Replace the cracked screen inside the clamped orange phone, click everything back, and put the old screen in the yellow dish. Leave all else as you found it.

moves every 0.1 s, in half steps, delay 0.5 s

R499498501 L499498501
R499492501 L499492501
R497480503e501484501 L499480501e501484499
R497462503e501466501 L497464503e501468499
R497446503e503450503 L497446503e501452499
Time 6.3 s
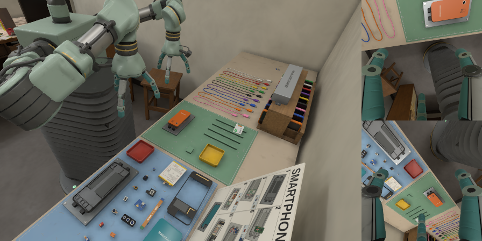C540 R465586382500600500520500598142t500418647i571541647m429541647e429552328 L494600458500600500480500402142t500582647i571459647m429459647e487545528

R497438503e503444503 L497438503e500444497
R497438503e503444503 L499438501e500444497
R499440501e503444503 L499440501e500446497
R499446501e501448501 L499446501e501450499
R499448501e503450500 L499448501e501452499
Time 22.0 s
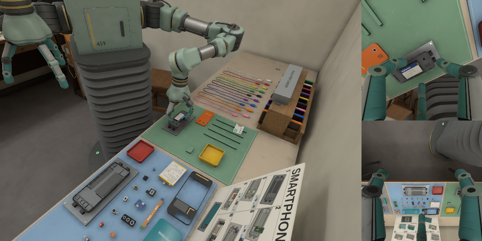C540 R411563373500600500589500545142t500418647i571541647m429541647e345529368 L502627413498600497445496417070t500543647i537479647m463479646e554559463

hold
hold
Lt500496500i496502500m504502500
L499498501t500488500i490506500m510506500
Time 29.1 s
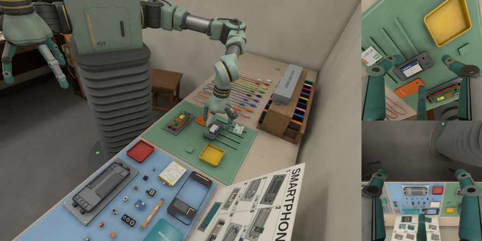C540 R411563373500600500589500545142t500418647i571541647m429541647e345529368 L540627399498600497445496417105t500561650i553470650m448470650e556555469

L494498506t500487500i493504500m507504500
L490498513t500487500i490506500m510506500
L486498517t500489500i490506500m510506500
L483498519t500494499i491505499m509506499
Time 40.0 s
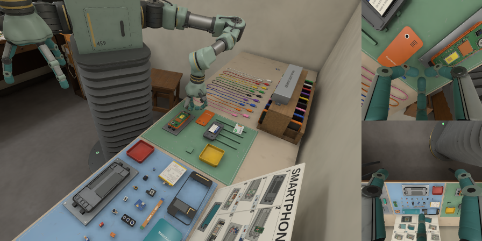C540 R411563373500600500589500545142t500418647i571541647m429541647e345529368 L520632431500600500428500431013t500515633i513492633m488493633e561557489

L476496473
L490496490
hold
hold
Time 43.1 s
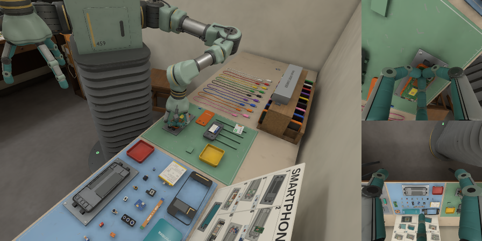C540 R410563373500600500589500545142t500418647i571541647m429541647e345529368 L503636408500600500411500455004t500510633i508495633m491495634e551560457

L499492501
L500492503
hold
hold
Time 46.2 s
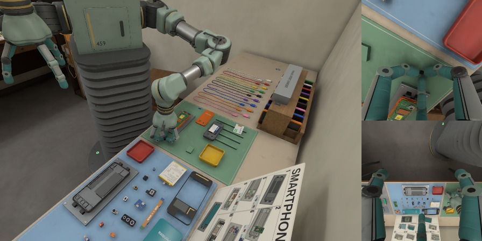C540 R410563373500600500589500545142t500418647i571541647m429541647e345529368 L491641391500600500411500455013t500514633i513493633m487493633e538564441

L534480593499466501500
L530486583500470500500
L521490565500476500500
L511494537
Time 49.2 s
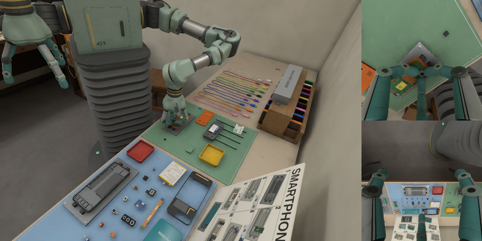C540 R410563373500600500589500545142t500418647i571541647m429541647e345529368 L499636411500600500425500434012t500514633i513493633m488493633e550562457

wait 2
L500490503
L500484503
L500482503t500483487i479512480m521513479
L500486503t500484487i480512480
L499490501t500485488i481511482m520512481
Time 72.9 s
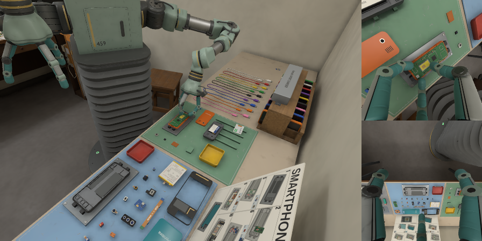C540 R411563373500600500589500545142t500418647i571541647m429541647e345529368 L511632426477591465451458424039t500527646i524486646m476487646e561566506

L496500499507500496500t500499499i497501499m503501499
L494500497511500492500t500495498i493504497m507504497
L493500496517500489500t500491497i488507495m512506495
L494498494519500488500
L493496493520502486500
L493494493520502486500
L494494494514500489500
hold
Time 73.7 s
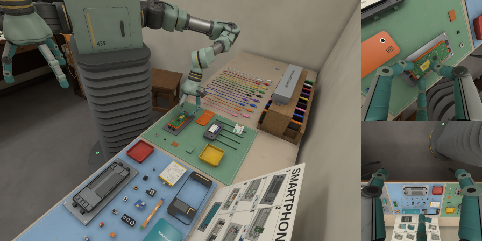C540 R411563373500600500589500545142t500418647i571541647m429541647e345529368 L511632426479592468450461423037t500526645i524487646m477487646e561567504

L496492499
hold
Li488505495
hold
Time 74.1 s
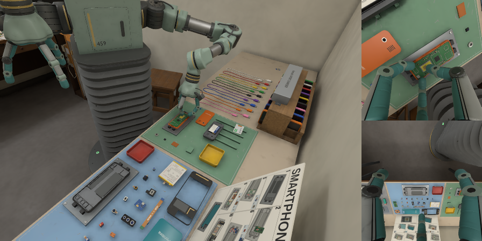C540 R411563373500600500589500545142t500418647i571541647m429541647e346529368 L511633426486597479447475419030t500518643i523488645m477489645e561566494

hold
L496488499
L496484499
L496482499
L496486499t500498500i486506495m513506495
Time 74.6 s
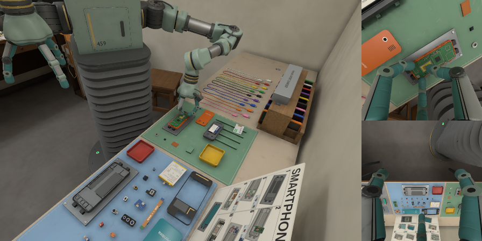C540 R411563373500600500589500545142t500418647i571541647m429541647e345529368 L511633426489598483447479418030t500518643i523489646m478489645e560566491

hold
Lt500497499i486504495m514504495
Li485504495m515503495
Lt500498500m515503495
hold
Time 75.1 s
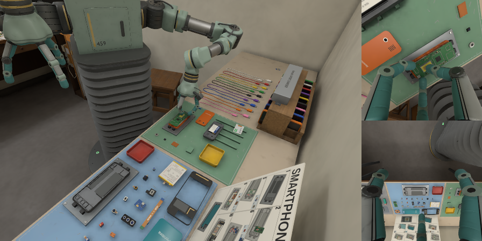C540 R411563373500600500589500545142t500418647i571541647m429541647e345529368 L510631425489598482447479418029t500518643i523491645m477491645e561565491

L499498501t500499500i484503494m516503494
L499504501t500509504i498497501m502497501
L499508501t500516504i505492501m495492501
Li506491501m494491501
Lt500508501i506491501m494491501
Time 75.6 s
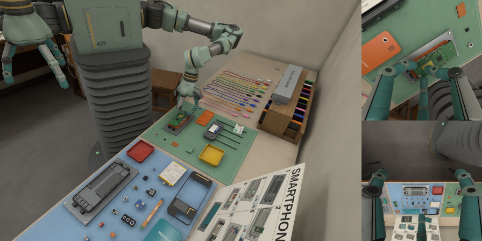C540 R411563373500600500589500545142t500418647i571541647m429541647e345529368 L510631425489598482447479418025t500515642i522493646m477493645e561565490

Li502497500m498496500
Li500501500m501500500
hold
Li499501500m501502500
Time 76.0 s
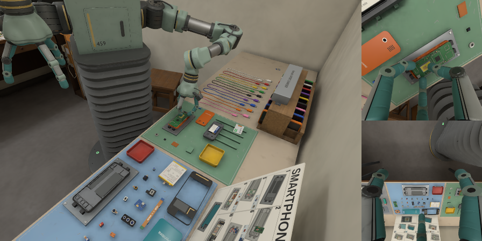C540 R411563373500600500589500545142t500418647i571541647m429541647e345529368 L510632425489598482447479418037t500526646i524488647m476488646e560566490

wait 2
L500490503
L500484500503500500500t500495500i496503500m504502500
L499478496510494496500t500487500i489507500m511506500
L496478490520486489500t500490500i492505500m508505500
L493478487527480485500t500489496i486508494m514508494
L492480486529478484500t500497500i496502500m503502500
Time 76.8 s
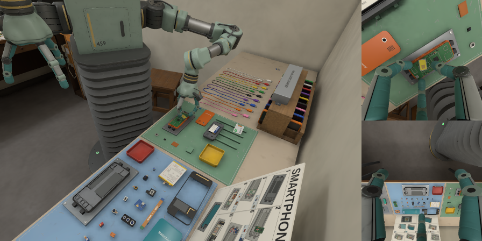C540 R411563373500600500589500545142t500418647i571541647m429541647e345529368 L510632425489598482447479418045t500530647i527484647m473485647e560566490

L493484490520484489500t500489495i487507493m513507493
L497490497510492493500t500479489i476514483m524514483
Lt500503502i503498502m497498502
L500498503
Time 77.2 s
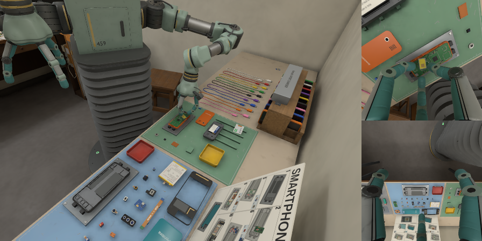C540 R411563373500600500589500545142t500418647i571541647m429541647e345529368 L510629425491599487449484415027t500520647i519489647m481489647e560564486

hold
hold
Li502499501
hold
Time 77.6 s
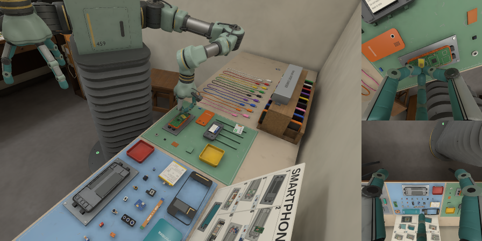C540 R410563373500600500589500545142t500418647i571541647m429541647e345529368 L510627423500600500457500410000t500508642i506497641m494497640e558561474

hold
hold
L500510503
L500522503
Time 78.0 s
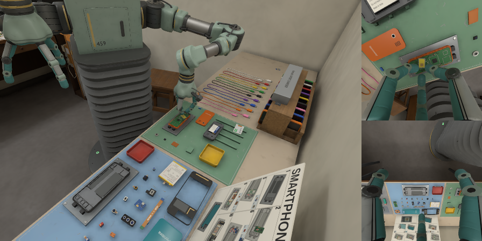C540 R411563373500600500589500545142t500418647i571541647m429541647e345529368 L510627423500600500457500410017t500517647i514492646m486492646e558561474

L500528503
L499522501
L499512501
hold
hold
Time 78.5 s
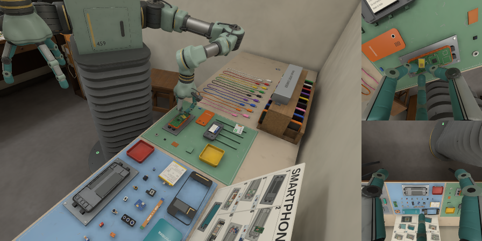C540 R411563373500600500589500545142t500418647i571541647m429541647e345529368 L510627423500600500457500410018t500517647i515491647m485491646e558562474

hold
Lt500494500i496503500m504502500
hold
Lt500494500i495503500m504502500
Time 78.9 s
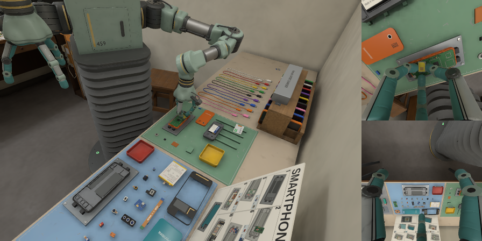C540 R411563373500600500589500545142t500418647i571541647m429541647e345529368 L510632423500600500457500410018t500517647i515491647m485491646e557564474

Li496502500m504503500
Lt500498499i497502498m502501499
Lt500495497i493504496m505503497
Lt500494497i493505495
Lt500494497
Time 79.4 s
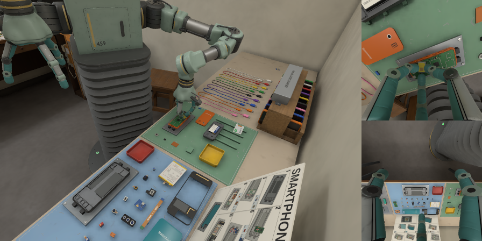C540 R411563373500600500589500545142t500418647i571541647m429541647e345529368 L510632423500600500457500410012t500513647i512493647m488492646e557564474

hold
hold
L499494501
L499492501
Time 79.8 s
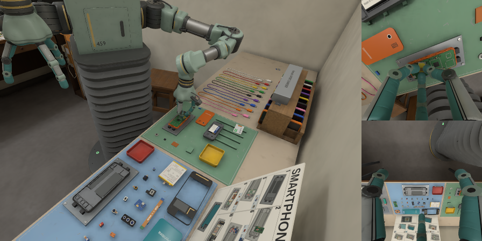C540 R411563373500600500589500545142t500418647i571541647m429541647e345529368 L510632423500600500457500410008t500512647i511493647m491494646e557564474

L499486501
L500484503
hold
hold
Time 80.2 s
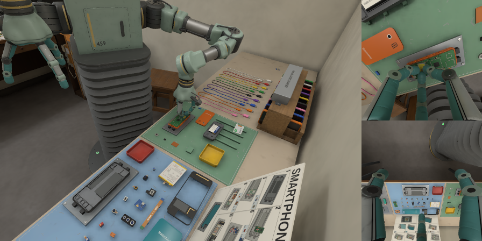C540 R411563373500600500589500545142t500418647i571541647m429541647e345529368 L510632423500600500457500410004t500511647i509491646m494496644e557564474

hold
hold
L501498510500516500500
L505498517500530500500
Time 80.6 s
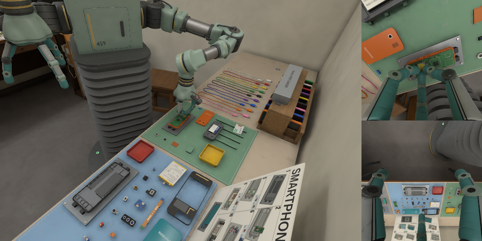C540 R411563373500600500589500545142t500418647i571541647m429541647e345529368 L510630423500600500457500410004t500511647i508491646m494496644e557563474

L509498524500542500500
L511496526500544500500
L512498527500546500500
L511498526500546500500
L511498526500546500500
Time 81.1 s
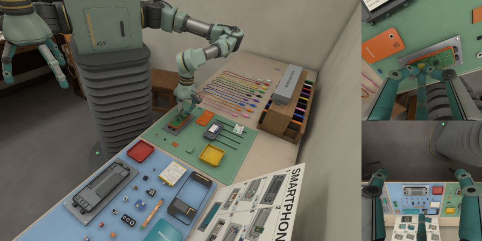C540 R411563373500600500589500545142t500418647i571541647m429541647e345529368 L510630423500600500456500410004t500511647i508491646m494496644e558563475

L511498526500544500500
L509498527500544500500
L509498527500544500500
L509496524500546500500
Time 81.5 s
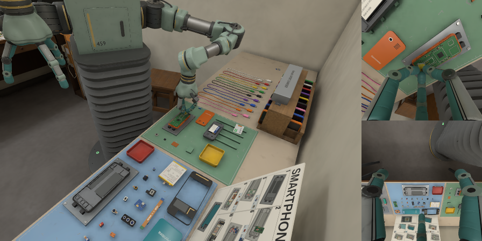C540 R411563373500600500589500545142t500418647i571541647m429541647e345529368 L512630427500600500434500425004t500511647i508491646m494496644e559561479

L511498526500544500500
L511498526500544500500
L511498526500544500500
L509498524500546500500
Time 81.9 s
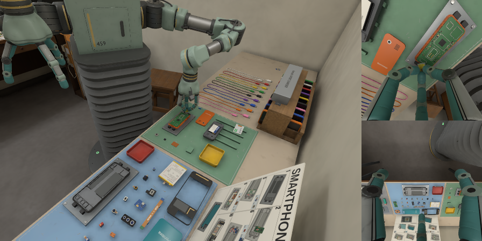C540 R411563373500600500589500545142t500418647i571541647m429541647e345529368 L514630432500600500416500446004t500511647i508491646m494496644e560558483

L509498524500546500500
L509498524500546500500
L508500523500544500500
L507502521500544500500
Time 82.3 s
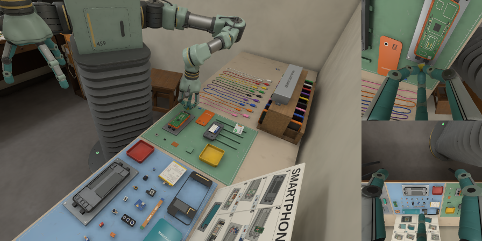C540 R411563373500600500589500545142t500418647i571541647m429541647e345529368 L516630436500600500404500471004t500511647i508491646m494496644e561557488

L505504517500542500500
L507516516500530500500e501496510
L507528516
L504536513
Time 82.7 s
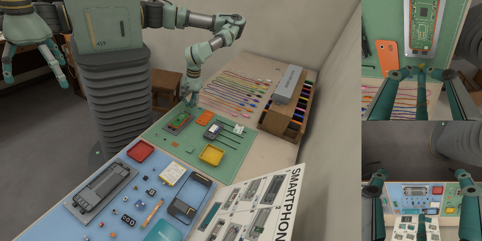C540 R411563373500600500589500545142t500418647i571541647m429541647e345529368 L518630440500600500400500499004t500511647i508491646m494496644e562555493

L501534507
L499522501
Li496506497
Lt500497498i498505498m498499500
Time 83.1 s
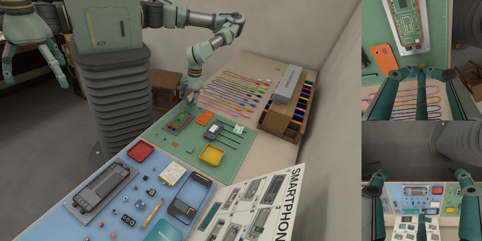C540 R411563373500600500589500545142t500418647i571541647m429541647e345529368 L519631443500600500403500524004t500511647i508491646m494496644e562554496

L497498503t500502499i503502500m494497502
Lt500506500i506500501m491495503
Lt500506500i507499501
hold
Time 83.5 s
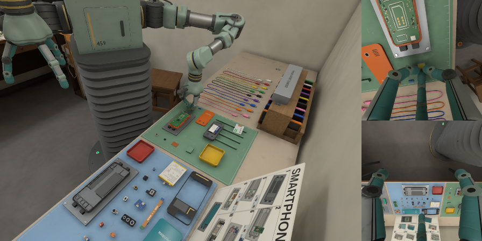C540 R411563373500600500589500545142t500418647i571541647m429541647e345529368 L520637445500600500403500525004t500511647i508491646m494496644e562556496

hold
hold
hold
L499488501
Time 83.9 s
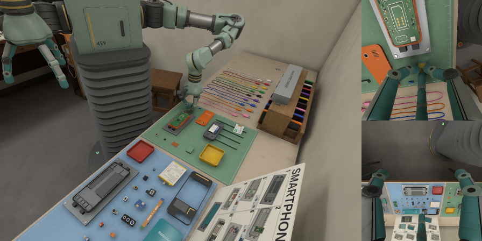C540 R411563373500600500589500545142t500418647i571541647m429541647e345529368 L520638444500600500403500525010t500514646i511493646m489494645e562556496

L499478501
L497464497
L496456493t500504500i503498500m496498500
L492460486499488501500t500512500i511494500m489493500
L488472481497476506500t500513500i512494500m488493500
